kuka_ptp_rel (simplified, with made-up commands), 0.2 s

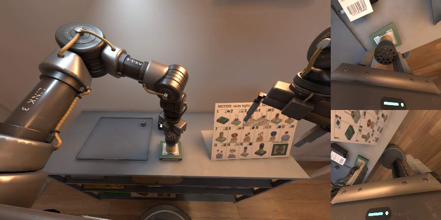R joints 150 41 -113 133 -74 44 -142, 359 -267 339, 0 0 -100, -64 -77 0, 110. L joints 112 2 -106 109 -69 16 -18, 432 13 151, 0 0 -100, -58 -81 0, 57. Torso joints 686. Base. Camera 132 9 588, 73 8 -67, 11 -99 0

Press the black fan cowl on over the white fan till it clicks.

R: PTP_REL {A1 0.11, A2 0.06, A3 0.11, A4 0.23, A5 0.07, A6 0.06, A7 0.25}
L: PTP_REL {A1 0.34, A2 0.12, A3 0.36, A4 0.43, A5 -0.14, A6 0.13, A7 0.38}
L: GRIP(47.0)
